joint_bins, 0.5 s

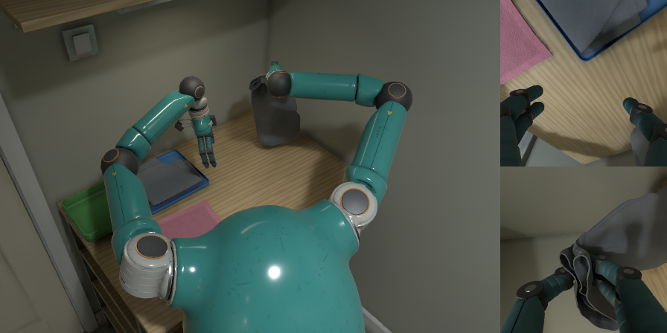R joints 137 78 -94 113 49 -80 -92, 651 -273 1126, 85 -31 -43, -41 12 -90, 0, tips 0 -10 146, 12 4 147, -12 4 147. L joints 109 31 -52 71 -91 101 45, 553 -30 950, -7 -19 -98, 95 -32 0, 100, tips 0 59 146, 12 -58 147, -12 -58 147. Torso joints 394. Base. Camera -436 239 1820, 68 -28 -67, -35 -94 4

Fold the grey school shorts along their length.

128 128 128 128 128 128 128 1 128 128 128 128 128 128 128 128 128 128 128 128 128 128 128 128 203 128 128 128 128 128 128 128 128 128 128 128 128 128
